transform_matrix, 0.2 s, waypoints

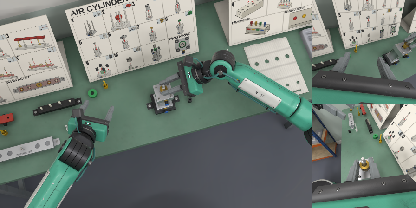R 702 24 155, 9 83 -55, 100 -10 1, 24. L 686 243 191, 72 -41 -57, -49 -87 0, 70. Camera 291 169 1373, 29 -8 -95, -28 -96 0
right matrix: 0.047 0.995 0.088 0.702 0.553 -0.099 0.827 0.024 0.832 0.010 -0.555 0.155; gripper: 0.024
left matrix: 0.494 -0.494 0.715 0.686 -0.282 -0.869 -0.406 0.243 0.822 -0.001 -0.569 0.191; gripper: 0.070

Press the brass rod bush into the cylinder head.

right matrix: 0.047 0.995 0.088 0.702 0.554 -0.100 0.827 0.024 0.831 0.010 -0.556 0.145; gripper: 0.000
